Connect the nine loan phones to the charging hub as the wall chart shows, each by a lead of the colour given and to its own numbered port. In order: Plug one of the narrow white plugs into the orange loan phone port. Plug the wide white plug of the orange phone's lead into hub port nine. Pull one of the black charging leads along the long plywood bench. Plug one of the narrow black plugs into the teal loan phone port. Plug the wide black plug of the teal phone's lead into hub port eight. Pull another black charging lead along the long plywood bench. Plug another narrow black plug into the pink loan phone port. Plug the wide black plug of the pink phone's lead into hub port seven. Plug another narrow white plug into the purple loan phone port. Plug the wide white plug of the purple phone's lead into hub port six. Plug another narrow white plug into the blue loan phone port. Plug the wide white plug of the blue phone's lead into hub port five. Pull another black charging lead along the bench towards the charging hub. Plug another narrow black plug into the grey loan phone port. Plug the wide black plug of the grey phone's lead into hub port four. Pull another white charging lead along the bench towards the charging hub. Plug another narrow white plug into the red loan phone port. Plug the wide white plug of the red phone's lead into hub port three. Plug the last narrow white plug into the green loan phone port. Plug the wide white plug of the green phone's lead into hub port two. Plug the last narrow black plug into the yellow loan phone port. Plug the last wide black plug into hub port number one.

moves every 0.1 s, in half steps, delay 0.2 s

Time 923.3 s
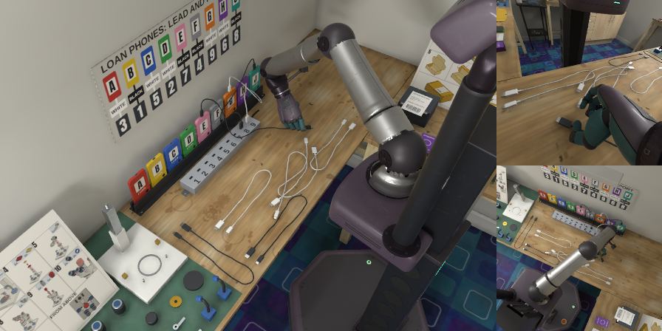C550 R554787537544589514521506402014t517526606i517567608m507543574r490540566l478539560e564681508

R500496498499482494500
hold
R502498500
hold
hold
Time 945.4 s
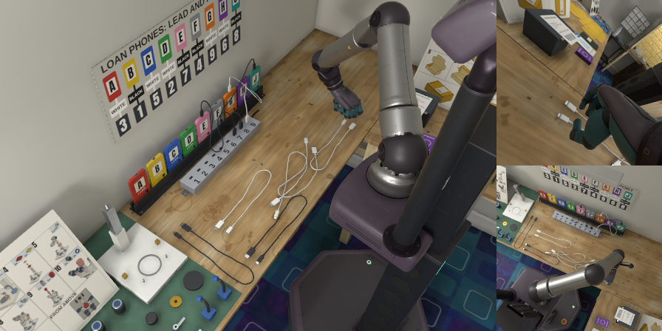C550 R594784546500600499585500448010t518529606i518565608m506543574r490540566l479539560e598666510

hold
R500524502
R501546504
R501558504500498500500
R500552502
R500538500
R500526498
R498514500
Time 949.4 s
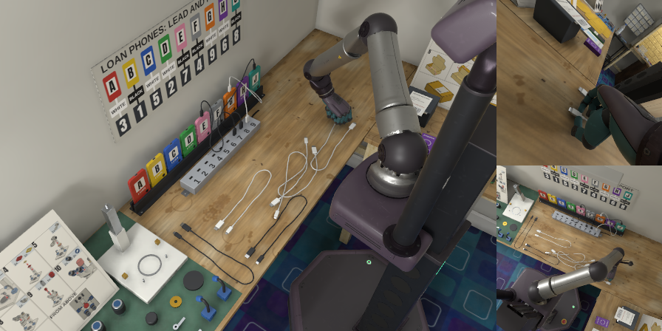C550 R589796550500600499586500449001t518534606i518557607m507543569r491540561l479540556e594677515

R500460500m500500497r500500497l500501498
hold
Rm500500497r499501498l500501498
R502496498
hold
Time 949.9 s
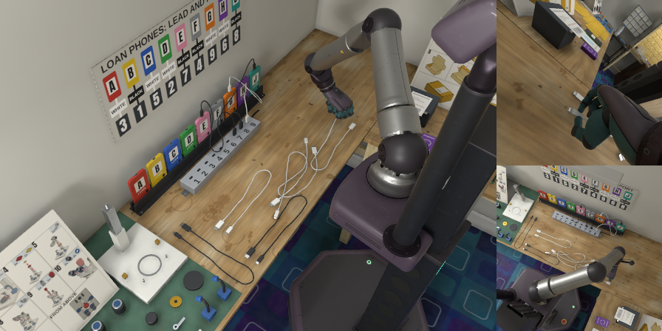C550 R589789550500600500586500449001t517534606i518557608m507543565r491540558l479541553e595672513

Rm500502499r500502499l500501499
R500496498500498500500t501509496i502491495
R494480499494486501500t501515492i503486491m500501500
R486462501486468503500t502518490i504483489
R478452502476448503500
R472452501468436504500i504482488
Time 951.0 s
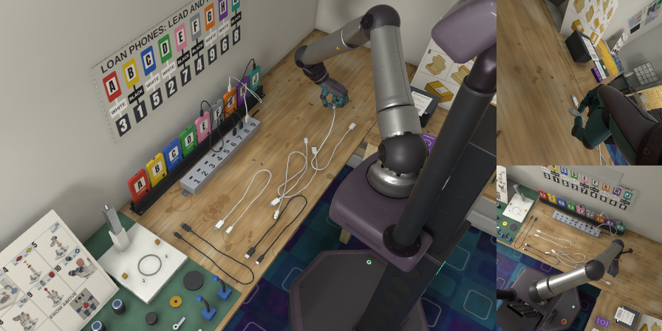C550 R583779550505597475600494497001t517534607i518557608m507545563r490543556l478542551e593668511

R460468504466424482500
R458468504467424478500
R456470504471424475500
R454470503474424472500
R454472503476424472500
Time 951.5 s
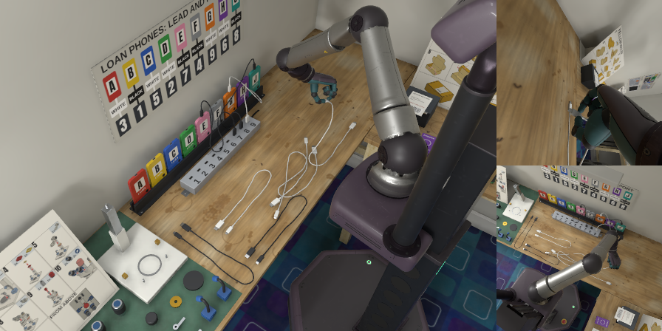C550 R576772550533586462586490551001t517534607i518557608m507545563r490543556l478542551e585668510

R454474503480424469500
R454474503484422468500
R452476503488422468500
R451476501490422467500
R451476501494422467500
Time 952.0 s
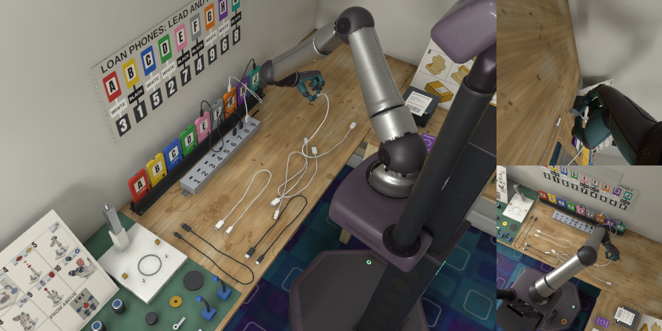C550 R567766552567571477544487589001t517534607i518557608m507545563r490543556l478542551e575667506

R451478501496422466500
R449478502500420467500
R449478502502420469500
R449480500505420471500
R451482501507420472500
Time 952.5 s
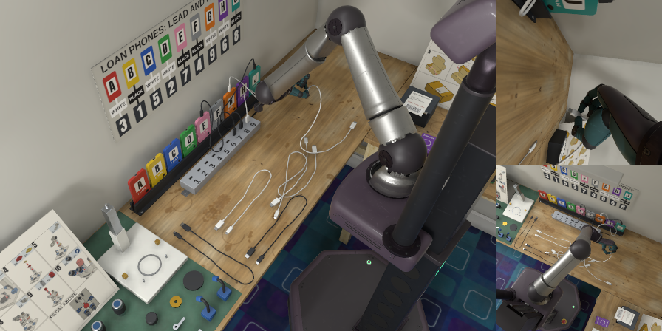C550 R558760554584552518487487598001t517534607i518557608m507545563r490543556l478542551e567662499

R449484500509420474500
R449482502512420475500
R449484502512418477500e503482485
R450484504512418479500e513484493
R450486504511416482500e520486500
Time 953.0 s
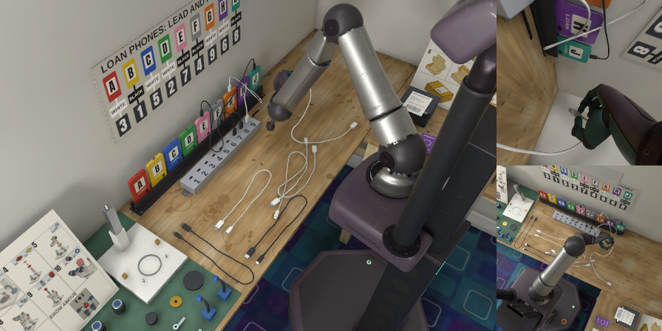C550 R546756557569534565435490575001t517534607i518557608m507545563r490543556l478542551e563657493

R450486504511416482500e527486503
R450488504507416484500e536486507
R450488504504416487500
R450488505502416487500
R449490508502414487500
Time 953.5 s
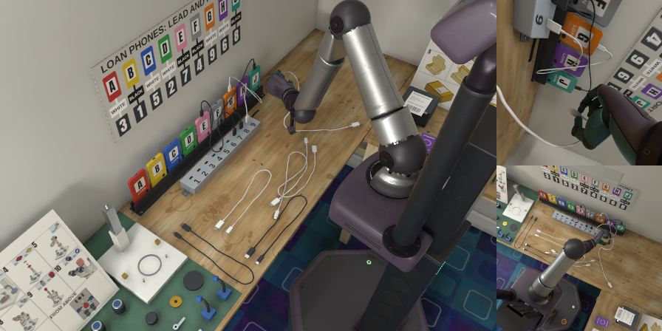C550 R533753559524521595403497525001t517534607i518557608m507545563r490543556l478542551e567654492

R449490510501414485500
R449492510503414485500
R447492512505416485500
R446494514507416484500
R442494517509416484500
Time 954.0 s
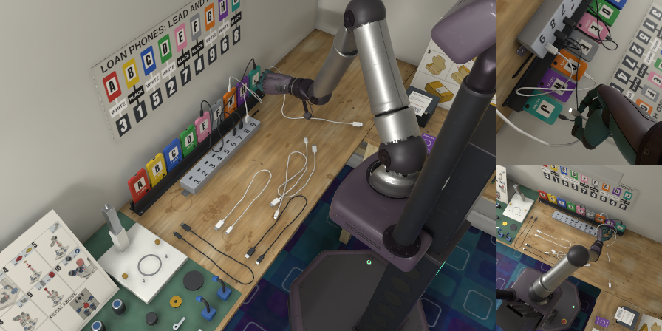C550 R520751560469520593406507467001t517534607i518557608m507545563r490543556l478542551e576652495

R438496518511418484500
R435500523513432485500
R430502526512448488500
R434504527510468490500
R443502523
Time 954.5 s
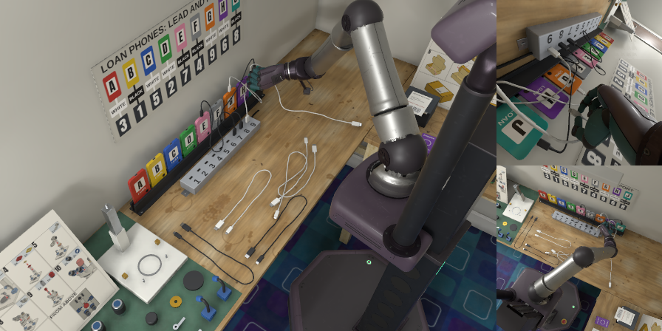C550 R505750563427520565438520424001t517534607i518557608m507545563r490543556l478542551e577659501

R464502515
R483500507
hold
hold
hold
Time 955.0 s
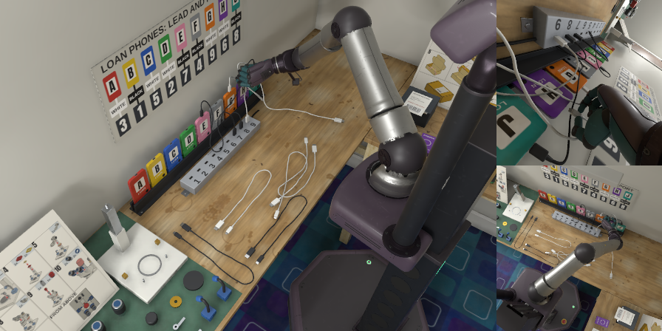C550 R496751566421521558447524419001t517534607i518557608m507545563r490543556l478542551e572665503

hold
hold
hold
hold
hold
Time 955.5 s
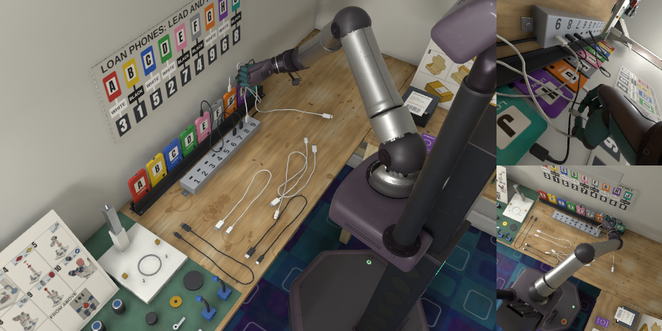C550 R496751566421521558447524419001t517534607i518557608m507545563r490543556l478542551e572665503

hold
hold
R500500500498502500500
R498504500494504503500
R498508500
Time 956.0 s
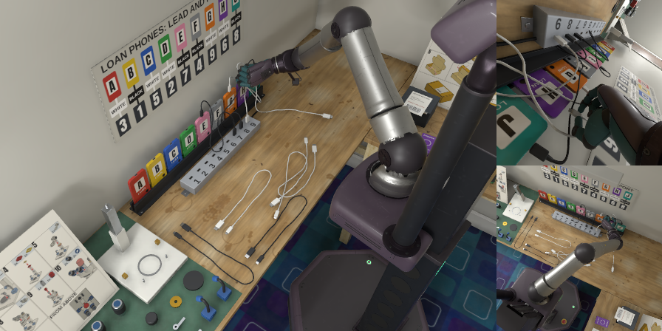C550 R496751566421521558447524419001t517534607i518557608m507545563r490543556l478542551e572665503

R500512498
R500512498498500500500
R502512498
hold
hold
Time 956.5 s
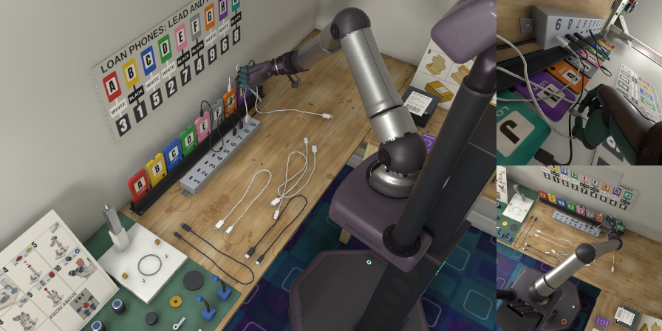C550 R496753567422521559445521419001t517534606i518557608m507545563r490543556l478542551e572667504

hold
R506504497503496516500
R509504496506492529500
R511504496503494538500
R510504498497500539500
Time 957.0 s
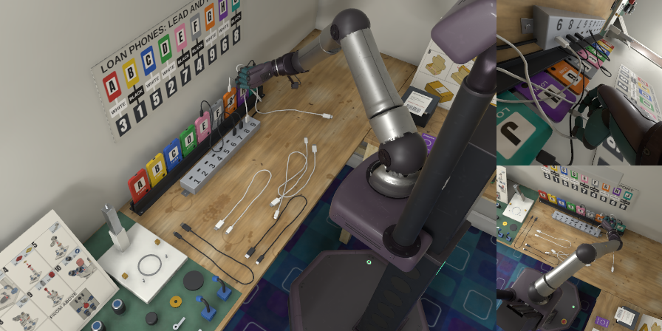C550 R496753567421518558445520419001t516534606i518557608m507545563r490543556l478542551e572668505

R510504500489504537500
R509506502480504532500
R507508503475496529500
R507508505472488524500
R507508505473480519500
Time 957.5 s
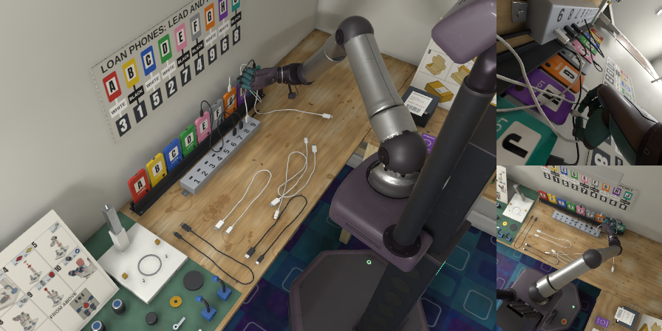C550 R498753567418501558442501418001t516535606i518557608m507545563r490543556l478542551e577677512

R507510503477478517500
R506510501488488510500
R504512497499502506500
R501510494512516498500e510486498
R498510492519522492500e505472493
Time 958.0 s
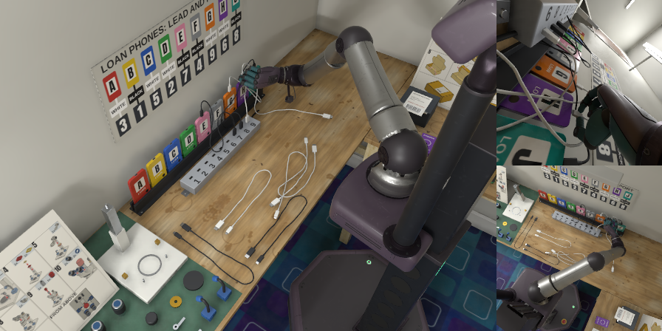C550 R498753568413498549452482414001t514535606i518557609m507545563r490543556l478542551e580688516

R498508492515512491500
R501508496505498493500
R502508498499492496500
hold
hold
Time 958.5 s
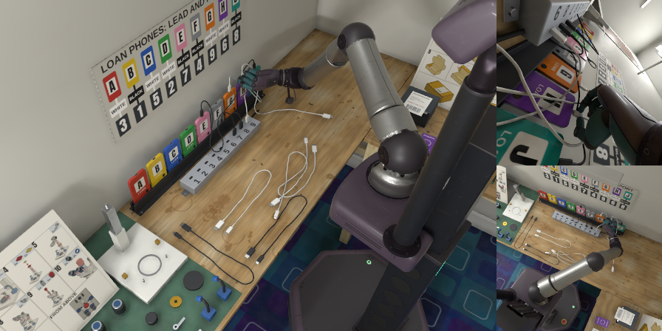C550 R498754567416497554446491416001t513535606i518557609m507545563r490543556l478542551e580684515

hold
R501502496500500500500t506519489i504482488
R499498494t506514492i503488491m500499502r500499502l500499501
Rt505503499i501498497m500500506r500496504l501498505
R499494496500500498500t504496500i499506499m500499510r500498508
R498486498495502487500t504495501i499508500r500499507l501498506
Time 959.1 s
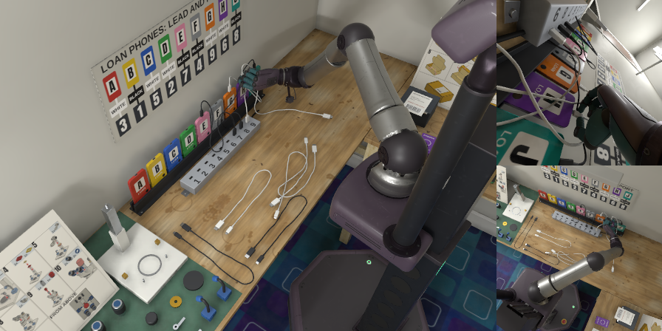C550 R498754567415497553447490415001t514535606i518557608m507544564r490542557l478541552e580685516

R496478503488504472500t503494501i499508500l500499504
R494470503484508458500t501497500i500503500m499500502
R494472503483508456500t500499500r500500501
R498480502488506468500i500499500m500500501l500500501
R500490502492504481500t499501500
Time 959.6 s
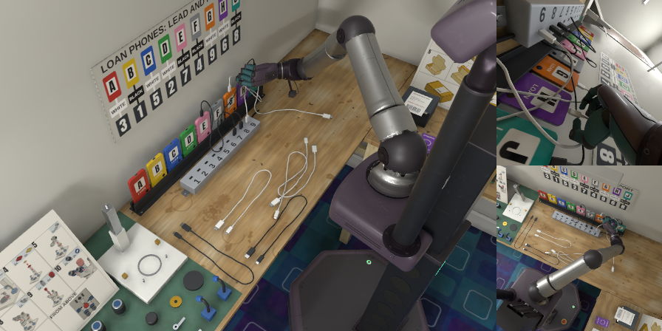C550 R497751568417514555444494417010t518529607i518565608m506544574r490540565l479539559e578677512

hold
hold
hold
hold
hold
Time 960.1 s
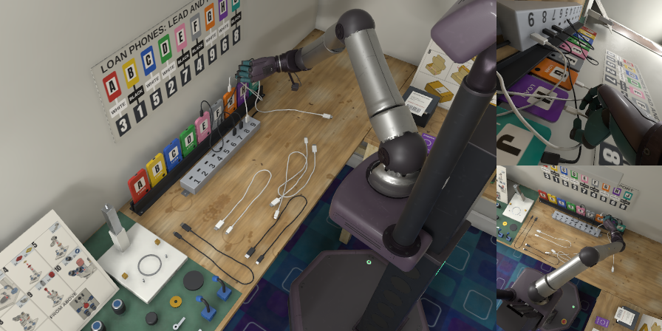C550 R497750568421526556442496419009t518530607i518565608m506544574r490540566l478539560e576670508

hold
Rm499500500
Rt500504500i501495501
R500498498496500503500i501495500
R500496498493500505500t500504500i500495500
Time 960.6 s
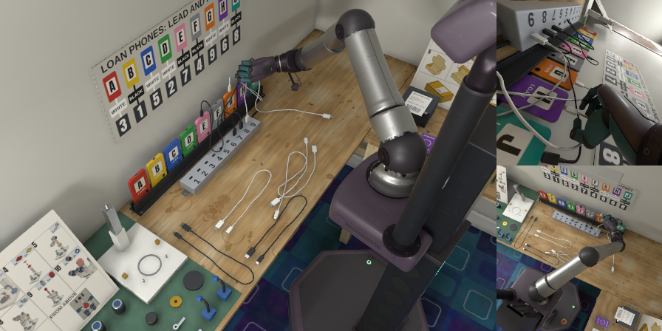C550 R497750568421526556442496419008t518530607i518564608m506544574r490540566l478539560e576670508

R500498500491500506500i500494500m501500500
R500498500491500508500
R502498500491500508500t500502500i501494500
R502498500489500508500t500503499i501494499
R502500500489500508500i501494499
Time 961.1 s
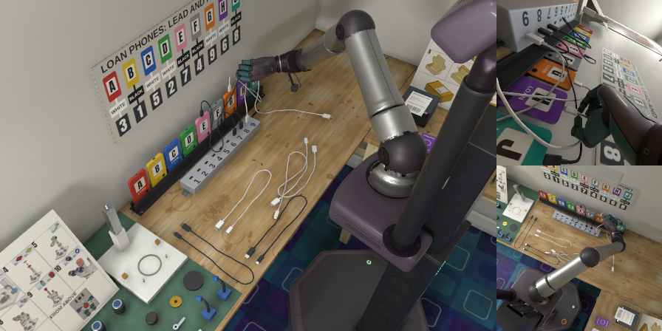C550 R497750568420526554442490419000t518534607i518556609m507543574r490540566l478539560e576671509

R502502502491500506500t500503499i501495498
R502506502t500504500i501495498
R502506502
R502510502t500505500
R504512501t500506499
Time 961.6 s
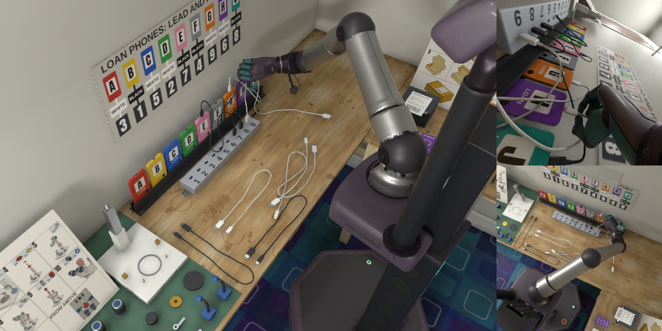C550 R497750569419525553443483420000t517537607i520551608m507543574r490540566l478539560e577673510

R502514498t501506499
R499512494t501502498i500498498
R499508496t501504497i500496497m500500499r500500499l500500499
R502508498t501506496i501494496m500500497r500500497l501500497
R502506500
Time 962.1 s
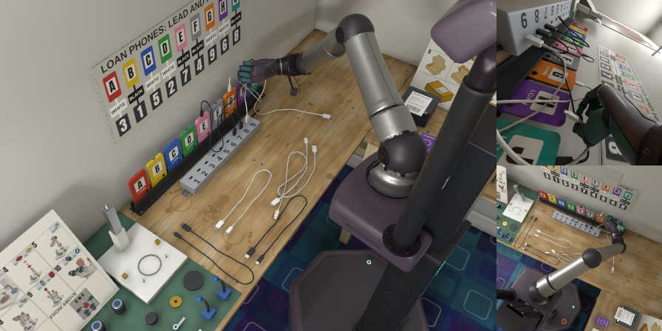C550 R497753569419525553443483420000t517539608i519551608m507543574r490540566l478539560e577675511

R502502500m500500497r500500497l501501497
R502492498t501507496m500500497r500500497l501501497
R502484498m500500497
Rm500500497r500500497l500500498
Ri501494496m500500497l500500498
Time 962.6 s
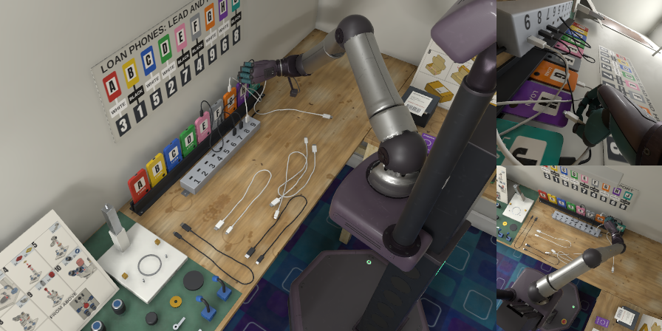C550 R497753569419525553443483420000t517539607i520551608m507544569r491540561l479540555e577676511

Rm500500497r500501497l500500498
R500498498t501508496m500500497l500501498
Rm500500497r499501498
Ri499493496m500501498r499501499
Rr499501499l500501499
Ri499494496
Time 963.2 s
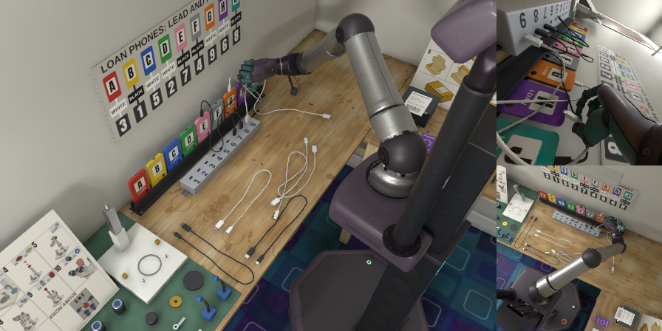C550 R497752569419525553443483420000t518539607i522551608m507544564r490541557l479541552e577675511

Rt500503497i498498497m500500503r500500502l500500501
Rt499497498i497506498m500500506r500499504l501499504
Rt499493499i496511500m500497508r500499508l500498505
Rt500492501i498512501m500499508r500499506
Rt500495501i498507501r500500504
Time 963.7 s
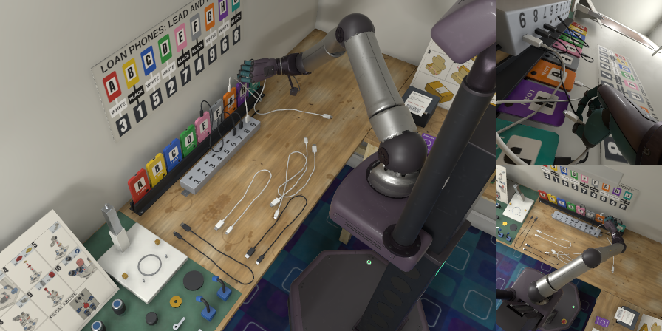C550 R497752569419525553443483420000t518538606i520553607m507544567r490541559l479540554e577675511

Ri499502500r500500502l500500502
Rr500500502l501500502
hold
Rl501500502
R502496498
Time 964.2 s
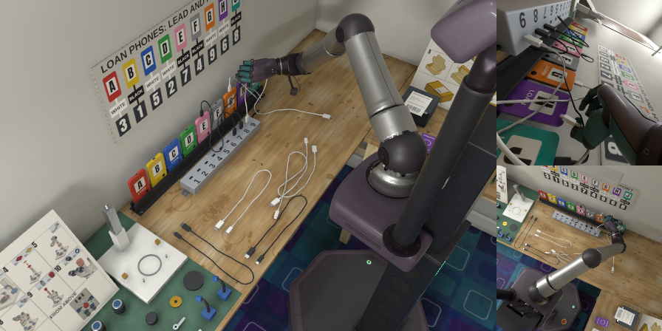C550 R497752569419525553443483420006t518531607i518563608m507543574r490540566l478539558e577675511

hold
R504494497
hold
hold
hold
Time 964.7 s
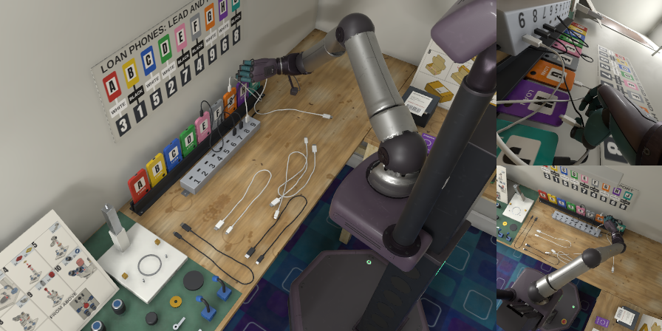C550 R497752569419525553443483420006t518531607i518563608m507543574r490540566l479539559e577674511

R511500492
R523500481498500500500
R539502468497498496500
R551504458494498491500
R563506445493496483500
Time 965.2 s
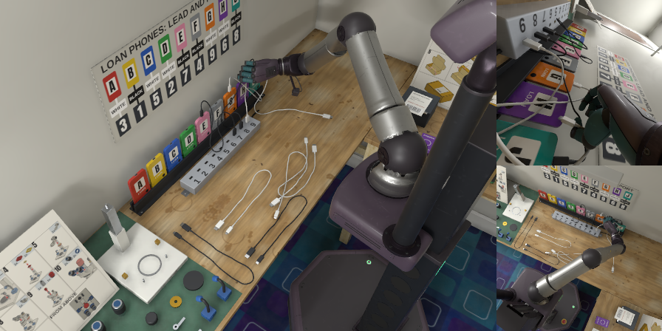C550 R499752567419526553443483420006t518531607i518563608m507543574r490540566l479539559e578673510

R571508437492496479500
R573510433492496479500
R569510436493496483500
R558512444494498489500e521468484
R546510454
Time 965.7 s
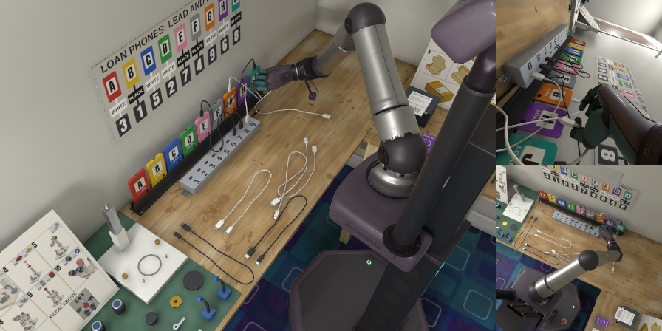C550 R512754556421537549442485420006t518531607i518563608m507543574r490540566l479539559e581664506

R529506470497500496500
R515502483
hold
hold
hold
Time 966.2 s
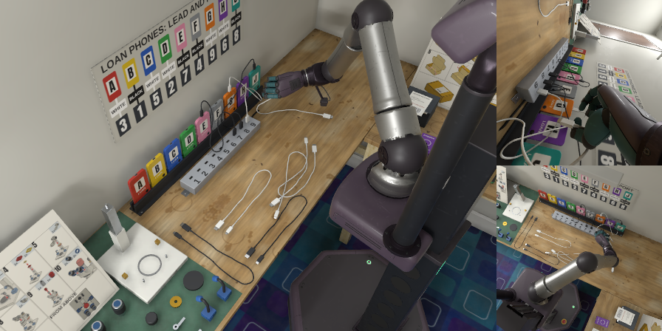C550 R520756548423542548442486420006t518531607i518563608m507543574r490540566l479539559e584660504

hold
hold
hold
hold
hold
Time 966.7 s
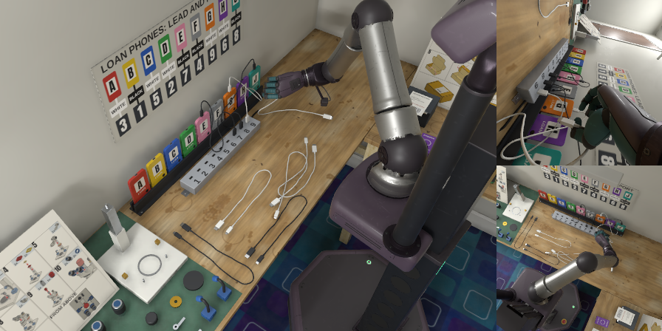C550 R520756548423542548442486420006t518531607i518563608m507543574r490540566l479539559e584659504

hold
hold
hold
hold
hold
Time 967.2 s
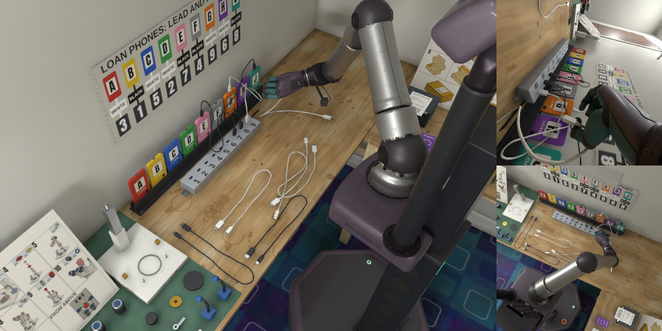C550 R520756548423542548442486420006t518531607i518563608m507543574r490540566l479539559e584659504

hold
hold
hold
hold
hold
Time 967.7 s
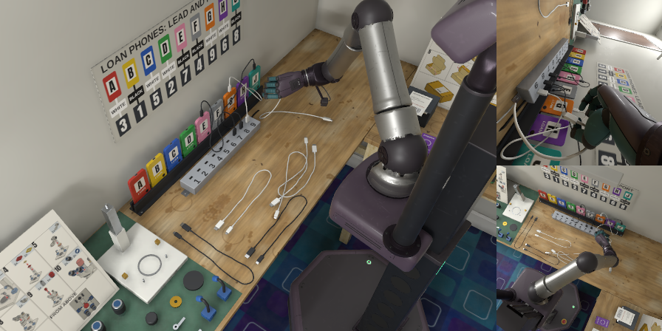C550 R520756548423542548442486420006t518531607i518563608m507543574r490540566l479539559e584659504

hold
hold
hold
hold
hold
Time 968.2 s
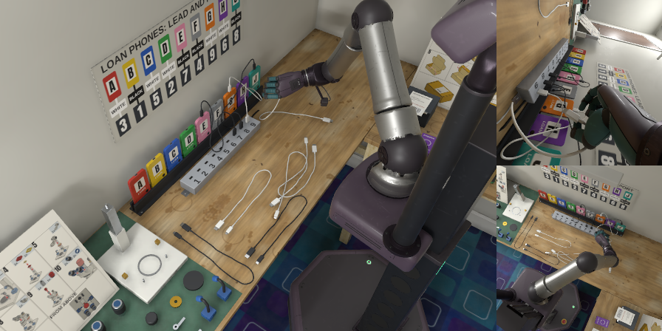C550 R520756548423542548442486420006t518531607i518563608m507543574r490540566l479539559e584659504

hold
hold
hold
hold
hold
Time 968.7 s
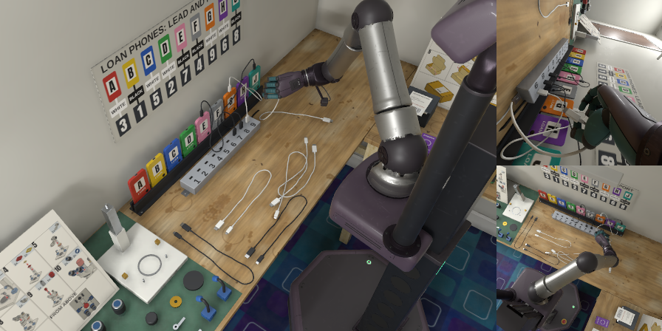C550 R520756548423542548442486420006t518531607i518563608m507543574r490540566l479539559e584659504

hold
hold
hold
R513506485499498496500
R525516469496498491500
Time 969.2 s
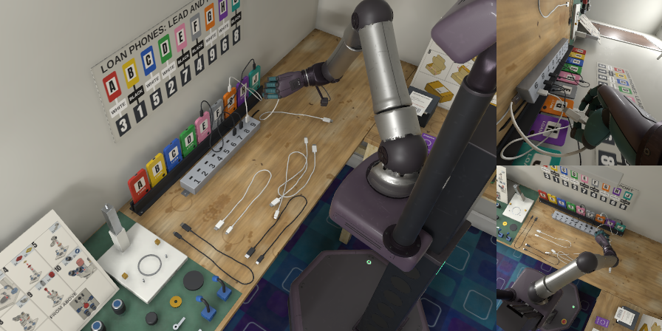C550 R520756548423542548442486420006t518531607i518563608m507543574r490540566l479539559e584659504

R534532453489496474500
R537546446480494457500
R535560447472494440500
R531568449469494433500
R526578454468496429500
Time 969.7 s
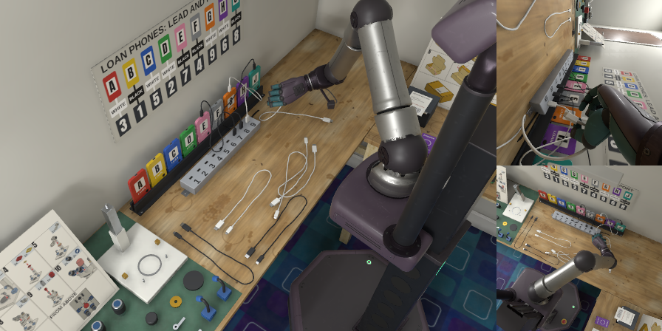C550 R525762541429556543442489419006t518531607i518563608m507543574r490540566l479539559e582657501

R521586461468496431500
R514588469475498442500
R510582476482500457500
R507568482489500476500
R504554489
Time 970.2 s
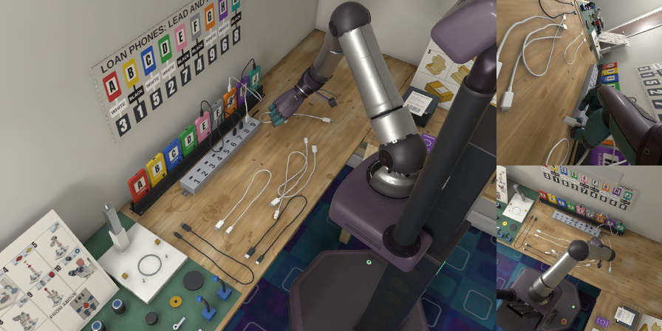C550 R531780532462589525442498419006t518531607i518563608m507543574r490540566l479539559e568658497

R503534493
R501518496500500498500
R502504498
hold
hold
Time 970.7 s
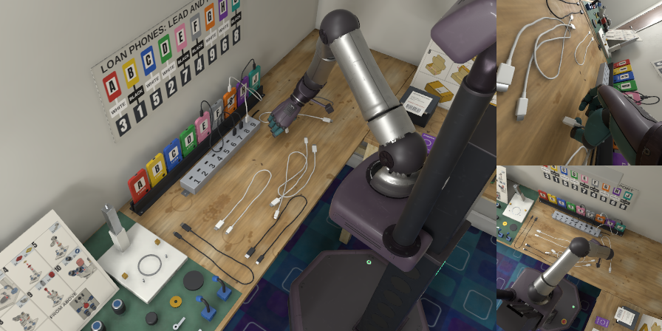C550 R531789530469593522442500419006t518531607i518563608m507543574r490540566l479539559e563665499

R500504498491500487500t499489501i499512500
R499510496481500473500t497484506i497522509
R497514496472500459500t497479512i498519512
R497512496466500451500t497485511
R499512496466500450500t499491506i500505504
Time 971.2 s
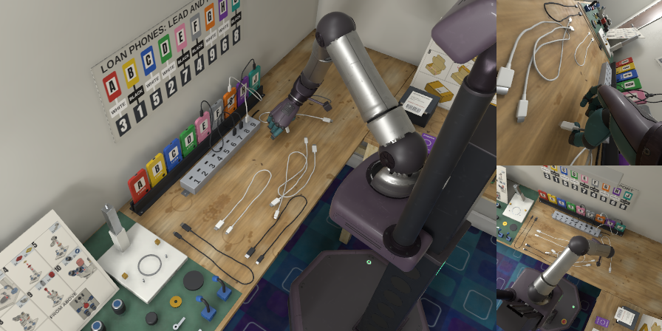C550 R532790530477596516442500419026t516519611i516579614m507543574r490540566l479539559e561666498

R499512496469500453500t499497502
R501510496478500468500t499499501
Rt501499500
Rt500499500
hold
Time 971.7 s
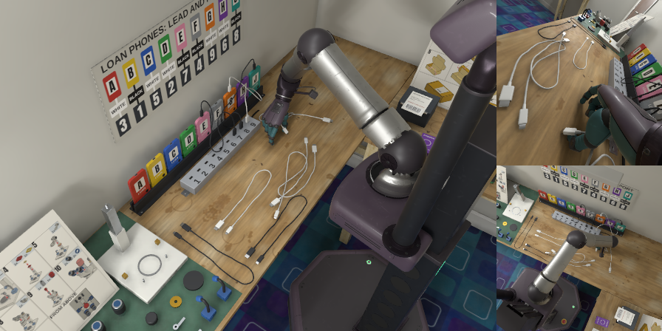C550 R532793529507600495442500419042t514507620i515587621m507543574r490540566l479539559e550677497

Rt502499500
hold
hold
R504498497t503499500
R507496495
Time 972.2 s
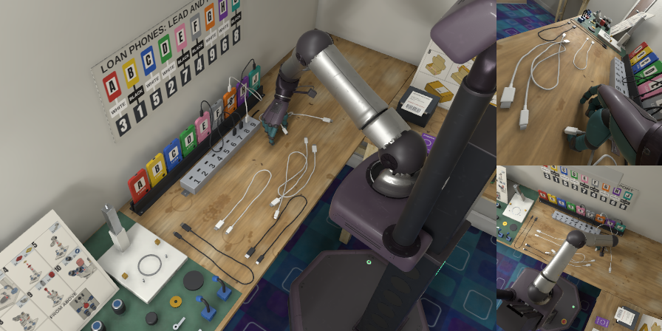C550 R532793528509599494442500419043t514507620i515587621m507543574r490540566l479539559e549678497

R514486489t502499501
R520476486
R525458483t499501500
R525440483
R523422483e519438474
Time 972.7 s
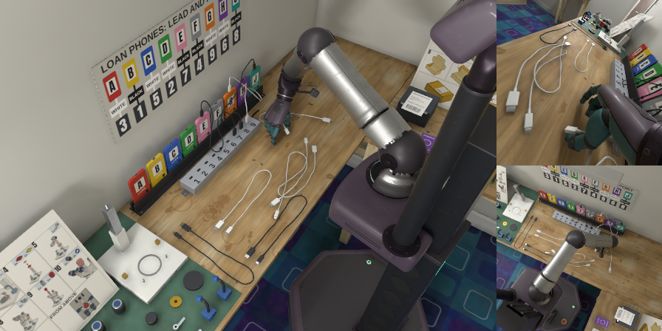C550 R535791527508599494442500419044t516505621i515587621m507543574r490540566l479539559e549676496

R520412486t499500500e523434469
R514432489
R507460495
hold
hold
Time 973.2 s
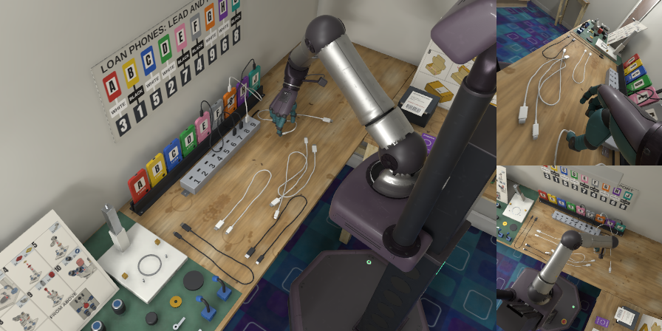C550 R538777524508600494442500419043t515506620i515587621m507543574r490540566l479539559e553664491

hold
hold
R504502499495522505500t500503497i500495493
R504504501492546510500t501511488i501488487
R507506503490566512500t501512487i501489488
R507504503492576514500t501509490i501491494
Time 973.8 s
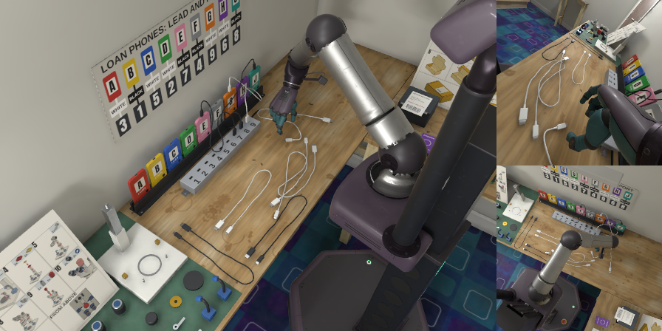C550 R538776524508600493440499420042t515507619i515585619m507543574r490540566l479539559e554663490

R507504503494578513500t501508496i501494499
R507502503496580513500t502510499i501495500
R507502503496580511500t501508500i500495500
R506502501498580511500t500499500i500499499
R506504501500580510500t500498499i501496499m500500499r500500498l500500499
